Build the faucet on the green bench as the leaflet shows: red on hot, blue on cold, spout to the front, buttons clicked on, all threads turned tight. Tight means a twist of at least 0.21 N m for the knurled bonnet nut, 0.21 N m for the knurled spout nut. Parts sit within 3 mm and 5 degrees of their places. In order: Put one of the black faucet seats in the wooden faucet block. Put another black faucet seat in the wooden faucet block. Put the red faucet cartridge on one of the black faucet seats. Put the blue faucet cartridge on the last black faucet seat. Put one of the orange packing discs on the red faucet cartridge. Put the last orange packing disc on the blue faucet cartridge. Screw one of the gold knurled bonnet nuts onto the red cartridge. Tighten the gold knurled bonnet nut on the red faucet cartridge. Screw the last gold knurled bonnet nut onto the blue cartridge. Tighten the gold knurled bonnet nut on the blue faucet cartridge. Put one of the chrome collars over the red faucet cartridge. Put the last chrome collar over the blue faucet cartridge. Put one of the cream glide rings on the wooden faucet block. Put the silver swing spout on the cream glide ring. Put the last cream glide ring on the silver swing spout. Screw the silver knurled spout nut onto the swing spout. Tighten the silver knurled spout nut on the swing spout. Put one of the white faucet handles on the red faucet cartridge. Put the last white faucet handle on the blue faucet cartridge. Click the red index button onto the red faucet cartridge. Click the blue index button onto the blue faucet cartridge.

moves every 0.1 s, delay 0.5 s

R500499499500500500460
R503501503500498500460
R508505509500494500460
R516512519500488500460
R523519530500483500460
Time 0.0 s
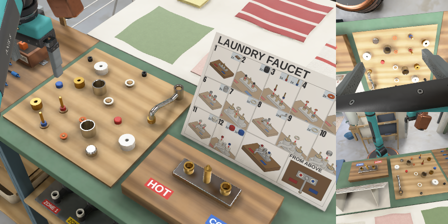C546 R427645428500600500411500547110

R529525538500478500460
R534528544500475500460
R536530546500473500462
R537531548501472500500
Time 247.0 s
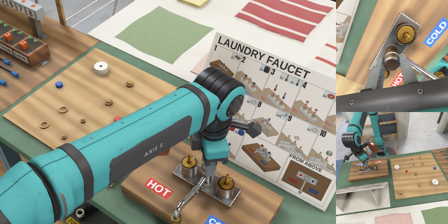C546 R523689391500600500514500401029

R499499499500571500500
R500499500500571500500
R500499500500571500500
R500499500500572500500
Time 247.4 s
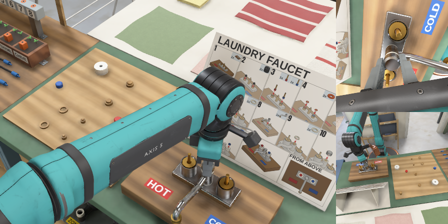C546 R523689391500600500471500404029

R500499500500572500500
R500499500500572500500
R500499500501571500500
R500499500501571500500
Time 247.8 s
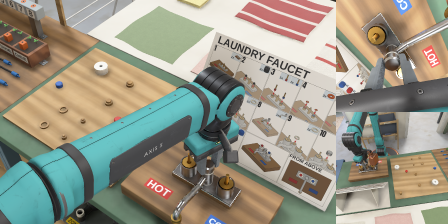C546 R523689391500600500411500454029

R500499500501571500500
R500499500500571500500
R500499500500572500500
R500499499500572500500
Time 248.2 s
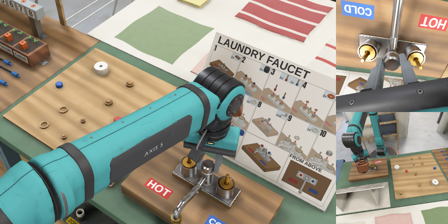C546 R523689391500600499406500534029

R500499499500572499500
R500499499500571499500
R500499499500571499500
R500499499500571500500
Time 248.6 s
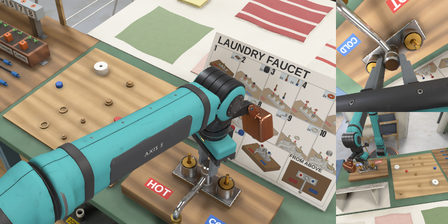C546 R523689391500600500459500591029

R500499499500571500500
R500499499500572500500
R500499499500572500500
R500499499500572500500
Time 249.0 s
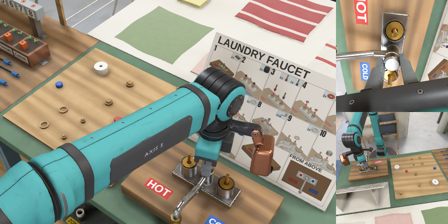C546 R523689391500600500538500592029

R500499499500570500500
R500499499500553500500
R500499499500531500500
hold
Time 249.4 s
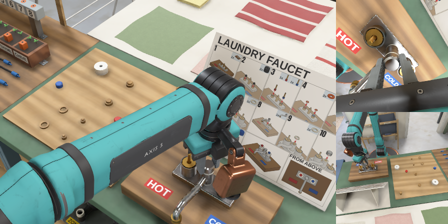C546 R523689391500600500593500536029

hold
hold
hold
R500499499500500500510
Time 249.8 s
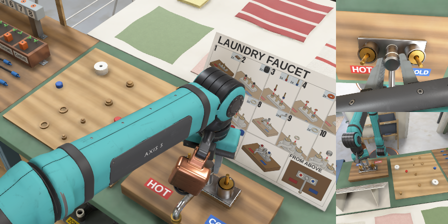C546 R523689391500600500592500460029

R500499499500499500507
hold
hold
R499498500500492500500
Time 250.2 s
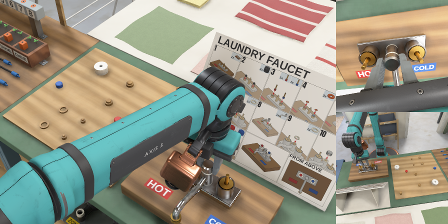C546 R523689391500600500587500450029

R499498500500471500500
R499499499500450500500
R499499499500436500500
R499499499500431500500
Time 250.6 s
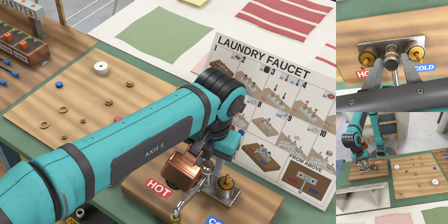C546 R523689391500600500587500451036

R499499499500430500500
R499499499500429500500
R499499499500429499500
R499499499501429499500
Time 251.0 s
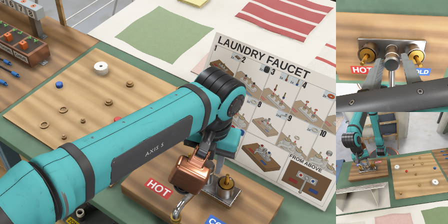C546 R523689392500600500596500474036

R499499500501430500500
R499499499500430500500
R499499500500430500500
R499499499500429500500
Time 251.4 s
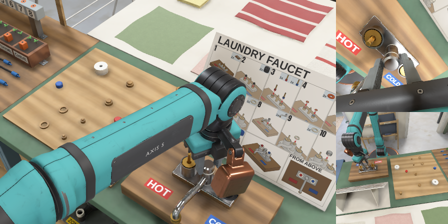C546 R523689391499600500587501550036

R499498499501429500500
R499498499501429500500
R499499499501430500500
R499499499501430500500
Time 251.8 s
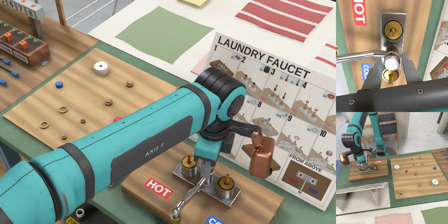C546 R523689391500600500524500597036

R500499499500430500500
R500499499500429500500
R500499500500429500500
R499499500500429500500
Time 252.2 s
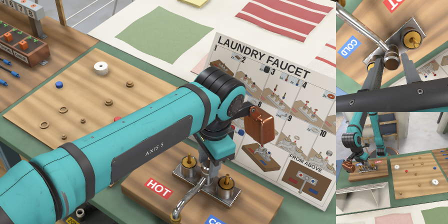C546 R523689391500600500447500585036

R499499500500430500500
R499499499500430500500
R499499499500430501500
R500499499500429501500
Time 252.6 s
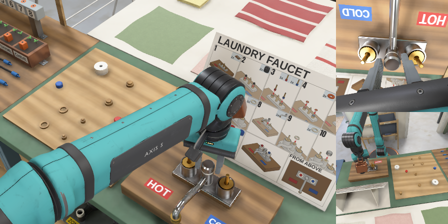C546 R523689391500600500402500521036

R500499499500434501500
R500499500500454500500
R499499500500476500464
R499499500500492500500
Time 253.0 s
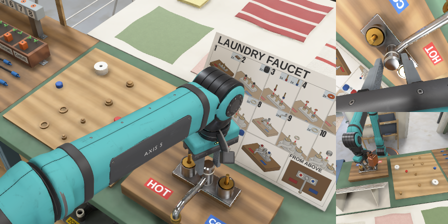C546 R523689391501600500417500444036

hold
hold
R499499499500505500500
R499499499500525500500
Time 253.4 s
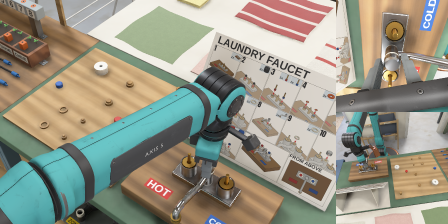C546 R523689391500600500476500403036

R499499499500547500500
R499499499500563500500
R499499500500569500500
R499499500500571500500
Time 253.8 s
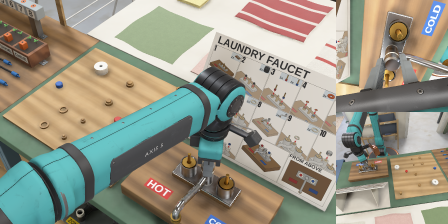C546 R523689391500600500484500401030

R499499500500571500500
R499499500500571500500
R499499500500571500500
R500499500500572500500
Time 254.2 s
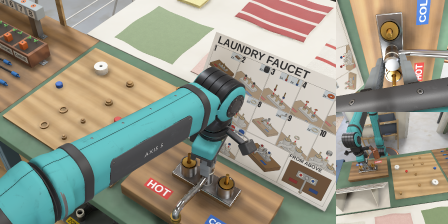C546 R523689391500600500446500416030

R500499500500572500500
R500499500500572500500
R500499500500571500500
R500499500500571499500
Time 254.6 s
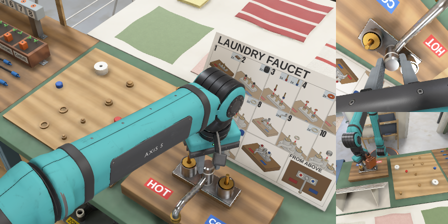C546 R523689391500600500402500481030

R500499500500571499500
R500499500500572499500
R500499500500572499500
R500499499500572500500
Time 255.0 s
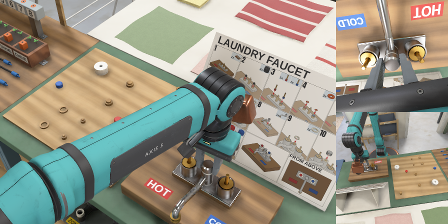C546 R523689391500600500419500558030

R500499499500571500500
R500499499500571500500
R500499499500571500500
R500498499500572500500
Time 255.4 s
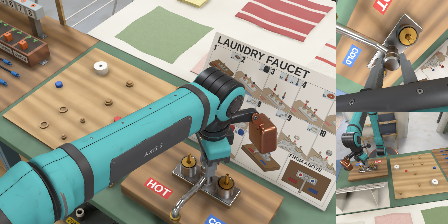C546 R523689391500600500486500599030

R500499499499570500500
R500499499499561500500
R500499500500549500500
R500499499500536500500
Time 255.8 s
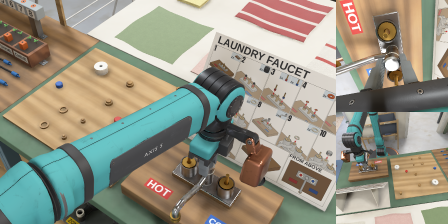C546 R523689391500600500562500579030

R500499499500526500500
R500499499500515500500
hold
hold
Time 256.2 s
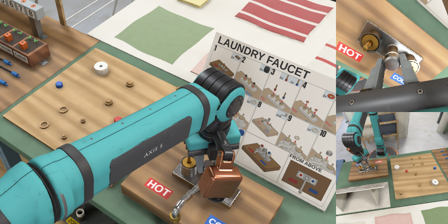C546 R523689391500600500599500513030

hold
R500499500500501500510
R500499500500501500509
hold
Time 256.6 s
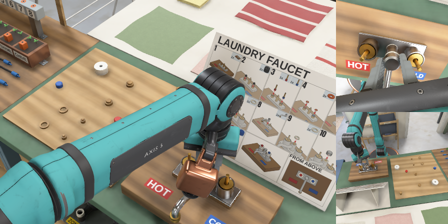C546 R523689391500600500598500479029

hold
hold
R498492499
R497483500
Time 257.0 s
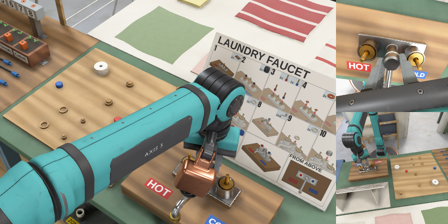C546 R523689391500600500597500477030

R490475506
R480472513500500500516
R476477517500488500500
R477485516500470500500
R482492512501451500500
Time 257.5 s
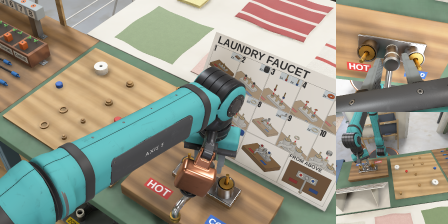C546 R523689391500600500597500477038

R484496511501440500500
R484498510501436500500
R483499511500434500500
R481500512500434500500
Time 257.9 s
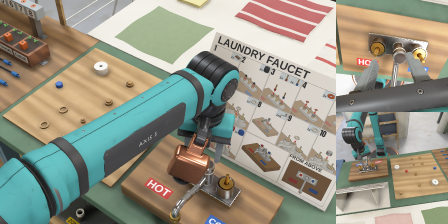C546 R518681395500600500598500479054

R479501514500433500500
R476502516500434500500
R474503517500434500500
R473504518500434500500
